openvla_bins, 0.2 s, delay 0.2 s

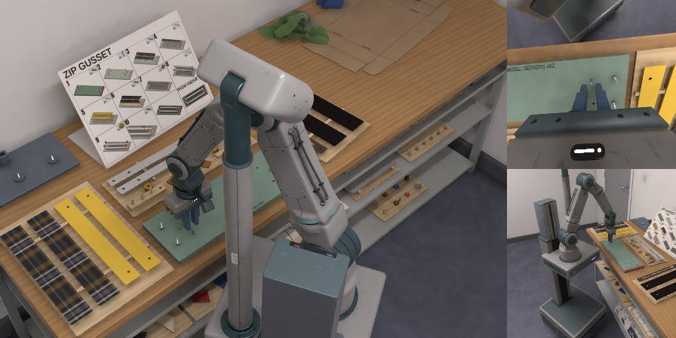R -158 134 1700, -1 69 73, -75 47 -46, 15. Base. Camera 1379, 0 -69 -72

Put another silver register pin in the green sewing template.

101 105 148 128 128 128 36 128 128 128
